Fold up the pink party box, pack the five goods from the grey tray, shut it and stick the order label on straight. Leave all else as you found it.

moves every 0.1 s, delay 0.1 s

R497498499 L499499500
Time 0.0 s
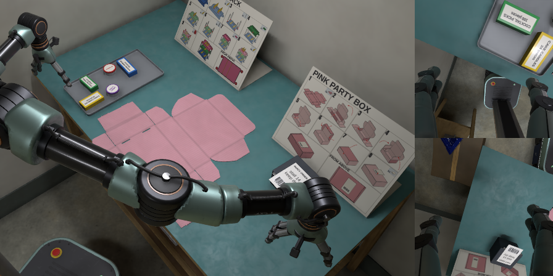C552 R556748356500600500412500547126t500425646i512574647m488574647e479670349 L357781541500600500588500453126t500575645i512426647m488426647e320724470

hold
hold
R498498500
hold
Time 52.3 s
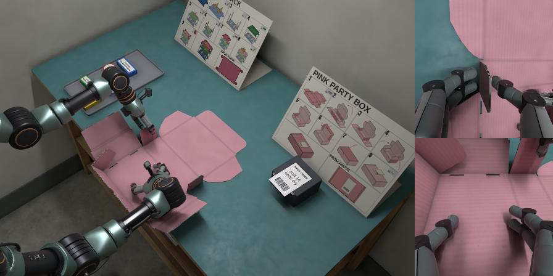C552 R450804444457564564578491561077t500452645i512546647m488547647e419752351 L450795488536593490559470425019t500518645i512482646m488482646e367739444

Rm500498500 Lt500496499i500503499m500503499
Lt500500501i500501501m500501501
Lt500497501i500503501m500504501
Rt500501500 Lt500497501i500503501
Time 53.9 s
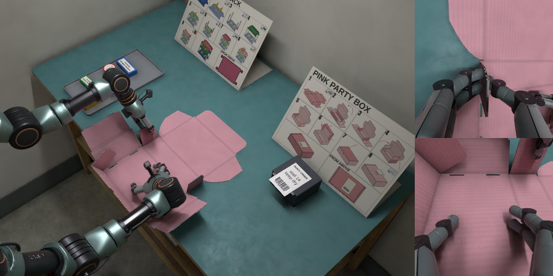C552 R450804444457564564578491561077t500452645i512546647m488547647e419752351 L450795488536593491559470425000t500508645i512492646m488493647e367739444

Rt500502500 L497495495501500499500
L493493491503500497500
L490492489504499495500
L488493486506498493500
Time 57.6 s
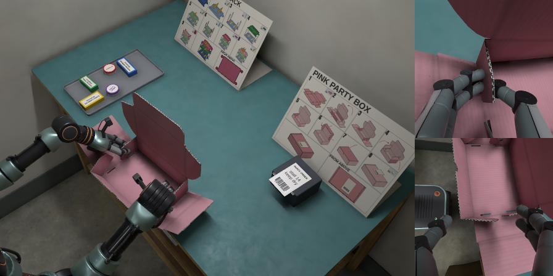C552 R460775402483588544574482564099t500441646i512557647m488558646e416759332 L431798469565574520552477417000t500509645i512494645m488494646e332762406

R521501456490500488500
R528504460492501488500
R534508464494502489500
R533513468498502489500t500502500i500498500m500498500
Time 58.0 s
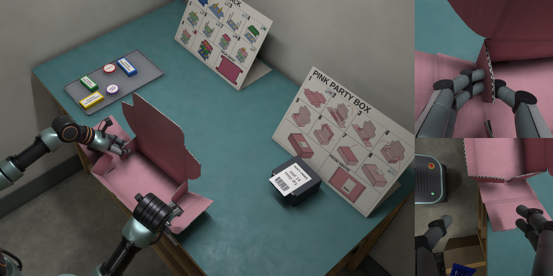C552 R472776382502595532571476566099t500441646i512557647m488558646e422759314 L431798469565574520552478417000t500509645i512494645m488494646e332762406

R524519474503502491500t500510501i500492501m500492501
R510523481508502492500t500502500i500498500m500497500
R497523491511501495500t500510501i500492501m500491501
R490518497510500497500t500497499i500502500m500502500
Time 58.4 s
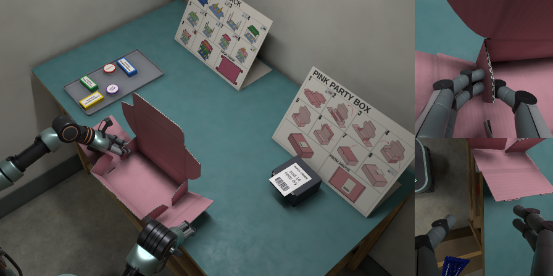C552 R478785374512591540570463562088t500447646i512552647m488552647e422755293 L431798469565574520552478417000t500509645i512494645m488494646e332762406

R493508500506500499500
Ri500504499
Lt500472481i500514495
hold
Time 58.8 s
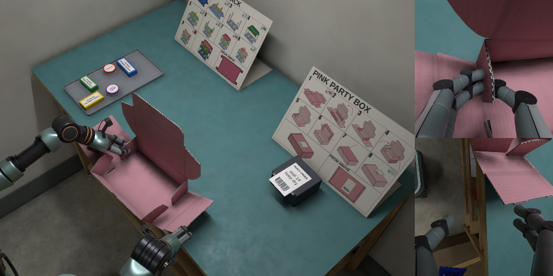C552 R476787374513588545569459559093t500444645i512554646m488555647e419754289 L431798469564574520552478417000t500508645i512494645m488494646e332762406

hold
hold
R499500501
R500501502
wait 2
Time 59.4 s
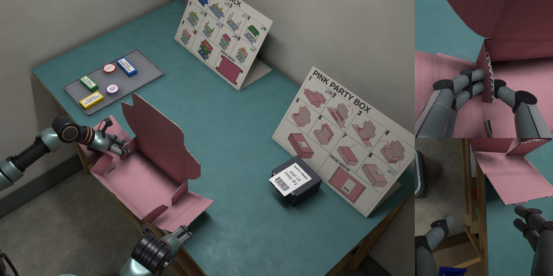C552 R476787374513588545569459559093t500444645i512554646m488555647e419755289 L431798469564574520552478417000t500508645i512494645m488494646e332762406

R499499500
R499500500
R502505501503498501500
R505513503506494502500t500498500i500502500m500502500
R506520506509490504500
